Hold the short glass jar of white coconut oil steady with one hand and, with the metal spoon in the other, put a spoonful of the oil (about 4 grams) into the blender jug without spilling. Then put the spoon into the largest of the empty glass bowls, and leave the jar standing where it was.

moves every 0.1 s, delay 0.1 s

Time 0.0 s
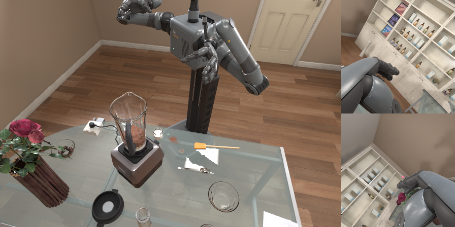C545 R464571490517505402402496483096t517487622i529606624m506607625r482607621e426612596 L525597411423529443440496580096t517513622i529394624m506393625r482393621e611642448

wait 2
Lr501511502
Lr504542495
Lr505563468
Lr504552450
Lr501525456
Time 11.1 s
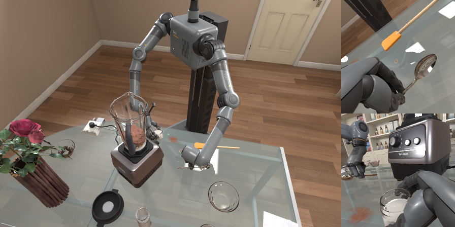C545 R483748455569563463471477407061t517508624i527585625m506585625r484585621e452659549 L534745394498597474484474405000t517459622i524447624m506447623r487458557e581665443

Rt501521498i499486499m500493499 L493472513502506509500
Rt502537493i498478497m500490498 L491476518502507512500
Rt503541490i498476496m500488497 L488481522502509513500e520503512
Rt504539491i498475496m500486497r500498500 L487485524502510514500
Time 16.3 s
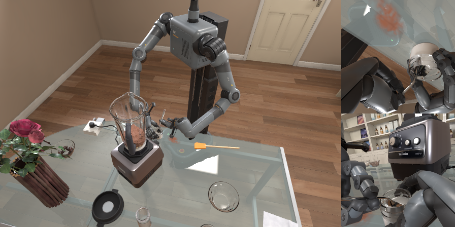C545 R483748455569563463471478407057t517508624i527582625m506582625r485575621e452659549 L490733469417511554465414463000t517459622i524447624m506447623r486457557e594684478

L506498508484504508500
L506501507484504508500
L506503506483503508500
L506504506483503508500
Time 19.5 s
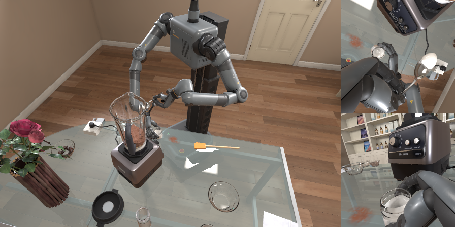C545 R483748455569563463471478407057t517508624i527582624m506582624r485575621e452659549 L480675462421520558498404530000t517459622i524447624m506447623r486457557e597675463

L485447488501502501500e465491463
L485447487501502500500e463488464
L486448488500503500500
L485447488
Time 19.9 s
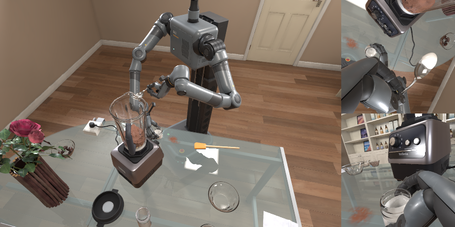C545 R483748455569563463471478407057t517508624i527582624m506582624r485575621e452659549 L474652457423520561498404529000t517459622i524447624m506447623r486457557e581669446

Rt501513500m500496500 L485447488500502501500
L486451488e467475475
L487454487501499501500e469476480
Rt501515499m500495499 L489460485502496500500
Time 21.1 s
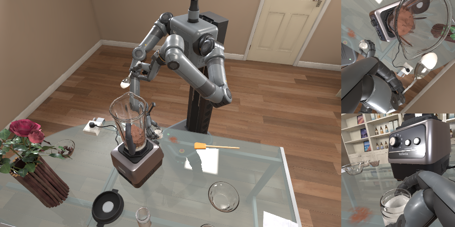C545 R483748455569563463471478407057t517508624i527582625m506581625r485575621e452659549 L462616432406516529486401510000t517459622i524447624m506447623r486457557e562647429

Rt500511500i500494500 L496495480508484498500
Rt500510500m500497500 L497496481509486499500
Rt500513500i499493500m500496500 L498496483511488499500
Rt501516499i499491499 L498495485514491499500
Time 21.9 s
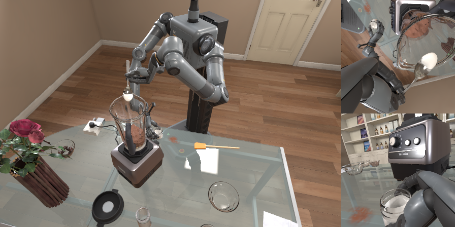C545 R483748455569563463471478407057t517508624i527582625m506581625r485575621e452659549 L460613418401513506486407467000t517459622i524447624m506447623r486457557e557645428

Rr500499500 L500497490519498502500
Ri499492499 L500498489518498503500e490507503
Rt500514499 L500499489518498503500e490509504
L501499488518497503500
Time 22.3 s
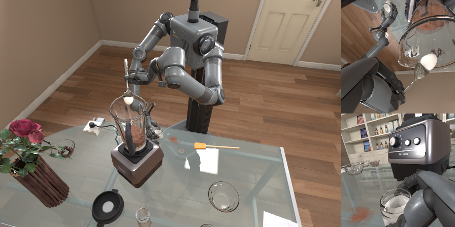C545 R483748455569563463471478407057t517508624i527582625m506581625r485575621e452659549 L460612413400508505491420441000t517459622i524447624m506447623r486457557e553648430

L501499487519497503500
Rt500513499 L502500487519498503500
Ri499493500m500496500 L502499486518498503500
L502499486518497503500
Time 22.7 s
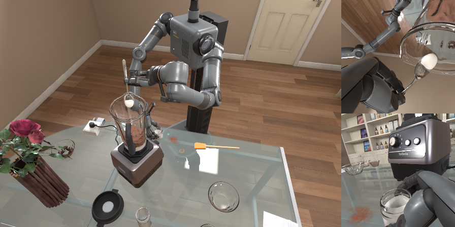C545 R483748455569563463471478407057t517508624i527581625m506581625r485575621e452659549 L461611408400503503496437423000t517459622i524447624m506447623r486457557e551650431

Rt500512500 L502499487518497504500
Ri500493499m500496499 L502500487518498504500
L502500487518498504500
L502500486519497504500
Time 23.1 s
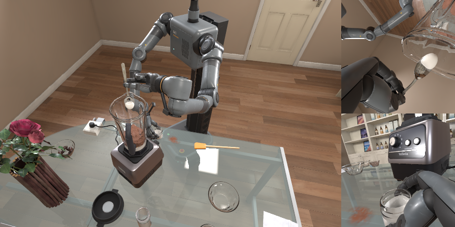C545 R483748455569563463471478407058t517508624i527582625m506581625r485575621e452659549 L462611401400496499502464407000t517459622i524447624m506447623r486457557e549653432

Rt500514499 L502502487519497504500e492509506
Rt500515499i499492500 L503503487518498504500
L503504487518498504500
L504504487518497505500
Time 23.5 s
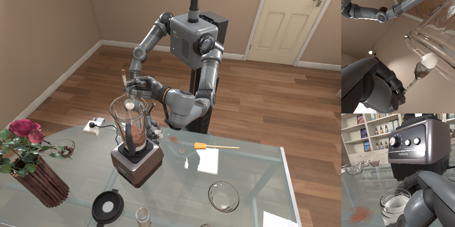C545 R483748455569563463471478407057t517508624i527582625m506582625r485575621e452659549 L463612395401492493507492401000t517459622i524447624m506447623r486457557e546657435

L504505487518497505500
L504505488517498505500
L504504490515498505500
L503503491512498504500
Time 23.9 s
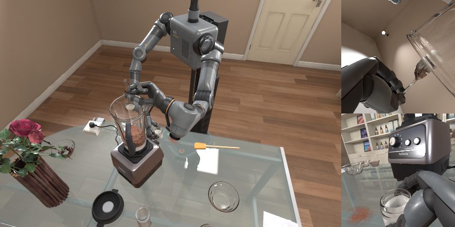C545 R483748455569563463471478407057t517508624i527582625m506582625r485575621e452659549 L465613389402487487511518402000t517459622i524447624m506447623r486457557e545661438

L502502493510498503500
L502502496507499502500
L501501498504499501500
hold
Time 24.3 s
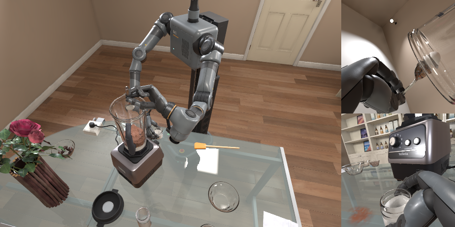C545 R483748455569563463471478407057t517508624i527582625m506582625r485575621e452659549 L465614387402485483512529405000t517460622i524447624m506447623r486457557e544664440

hold
hold
hold
Rt500513499
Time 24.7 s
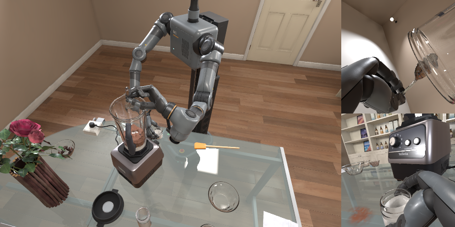C545 R483748455569563463471478407057t517508624i527582625m506582625r485575621e452659549 L465614387403486483512529405000t517460622i524447624m506447623r486457557e544664440

hold
Rt500509500i500495500m500497500 L500499500
Rt500503500i500499500m500499500r500499500 L501496499501499499500
Rt500499500i500501500m500501500r500501500 L502491498502498498500
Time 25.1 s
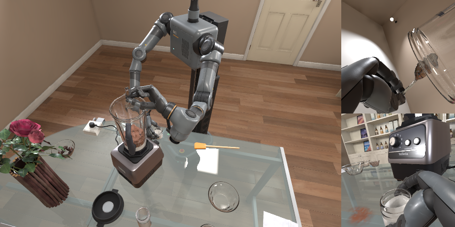C545 R483748455569563463471478407058t517507624i527582625m506582625r485575621e452659549 L465614386403486482513530405000t517460622i524447624m506447623r486457557e545663440

Rt500499500i500501500m500502500r500502500 L506485496504495496500
Rt500498500i500502500m500502500r500503500 L510480493505492495500e507497496
Rt500498500i500502500m500503500r500503500 L518479489506489493500
Rt500494500i501507500m500507500r499508500 L525480485508488492500
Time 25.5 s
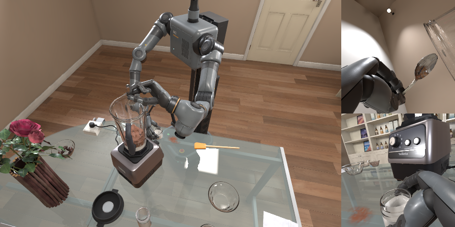C545 R483748455569563463471478407063t517505624i527585625m506584625r485577621e452659549 L470607382404496471526535410000t517460622i524447624m506447623r486457557e549662438

R500499501t500490500i501512500m500512500r498518500 L534487482509487491500
R498498501i501512500m500512500r498518500 L541493479508486491500
R494495503r499513500 L546497478508486491500
R491491505 L546500478508486491500e533494498
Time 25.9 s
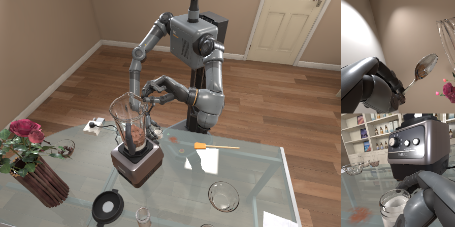C545 R482747455569563463471477407086t517496624i528598625m506597625r483596621e451658549 L487604373413513452549540423000t517460622i524447624m506447623r486457557e563659435

R486486508 L545503478508486491500e531494500
R482483511 L544506479508487491500e531493501
R482480513 L540513482508488492500
R483478514 L537521484508488492500
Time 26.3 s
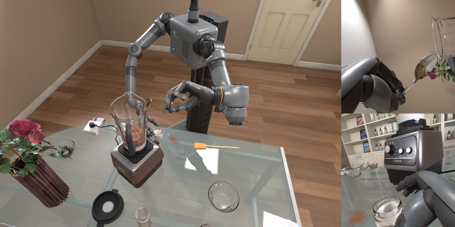C545 R475740460568563463471477407087t517495624i528598625m506598625r483598621e443651554 L507607363427531439568541439000t517460622i524447624m506447623r486457557e577657436

R485476515 L533530487507489493500
R486475517 L530537489506489493500
R486474517 L527541490506490493500
R486474517 L527543491506490493500e516514517
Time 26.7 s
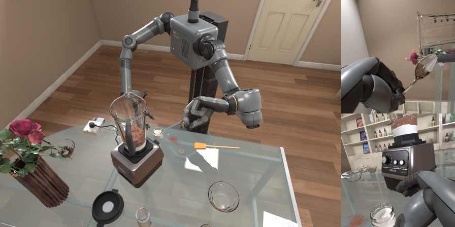C545 R468729467568563463471477407087t517495624i528598625m506598625r483598621e434641562 L521623357442544432581538455000t517460622i524447624m506447623r486457557e587661442

R488477515 L526545491506490494500
R489481513 L526545491506491494500
R493486509 L526544491505491493500
R496492505 L526545491506490493500
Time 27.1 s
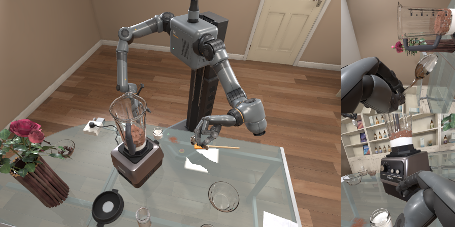C545 R464721472568563463471477407087t517495624i528598625m506598625r483598621e430632567 L533643353457555428590533471000t517460622i524447624m506447623r486457557e593666449

R498497502 L526545491506490494500
L526545491506491494500e507507513
L526544491506491493500t505467482i498524486m500513493e506506511
L526545491506490493500e506505510
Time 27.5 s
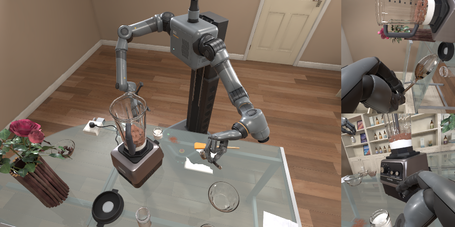C545 R463720473569563463471477407087t517495624i528598625m506598625r483598621e430631568 L545663349473565429596526487000t517460622i524447624m506447623r486457557e597669455

L526545491506490493500
L525544491506490494500
L525544491506490494500
L525544491505491494500
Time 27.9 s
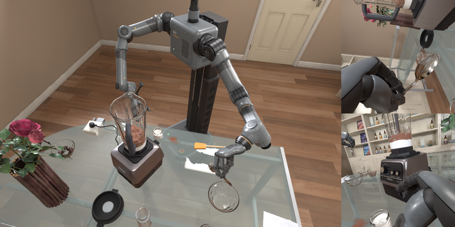C545 R463720473569563463471477407087t517495624i528598625m506598625r483598621e430631568 L557684345490573432598517503000t516460622i524447623m506447624r486457557e599670458

L526545490506491493500
L526545490506490493500
L525544491505490494500e494502497
L523545492505491494500e491502495
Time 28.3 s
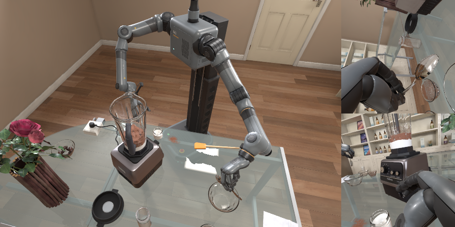C545 R463720473569563463471477407087t517495624i528598625m506598625r483598621e430631568 L569704341506578438598507519000t516460622i524447623m506447624r486457557e598670458

L518544493505492495500e491501493
L514543495504493495500e490502493
L509541497503495496500
L505538499502496497500
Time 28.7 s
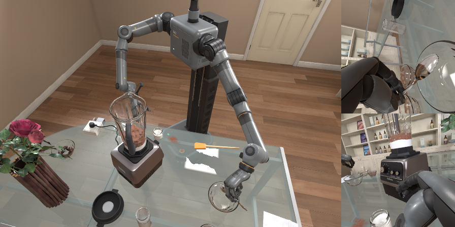C545 R463720473569563463471477407087t517495624i528598625m506598625r483598621e430631568 L576723338518581444596498528000t516460622i524447623m506447624r486457557e593671455

L502533500502497498500
L500528500501498499500
L499520500
L500513501
